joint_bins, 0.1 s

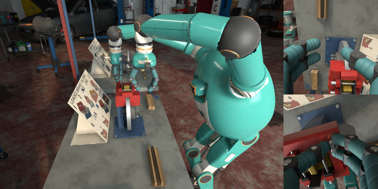R joints 127 46 -86 70 110 -93 154, 578 -84 294, 1 1 -100, -22 -97 -1, 1, tips 0 -9 145, 12 10 146, -12 8 146. L joints 154 68 -111 101 -52 86 54, 460 169 363, 1 0 -100, 100 1 1, 30, tips 0 24 145, 12 -23 147, -12 -23 147. Torso joints 419. Base. Camera 525 795 686, -8 -87 -49, -100 9 -1

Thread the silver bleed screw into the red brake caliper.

128 128 128 129 128 128 129 9 128 127 128 128 129 128 128 129 128 128 128 128 128 128 128 128 60 128 128 128 128 128 128 128 128 128 128 128 128 128
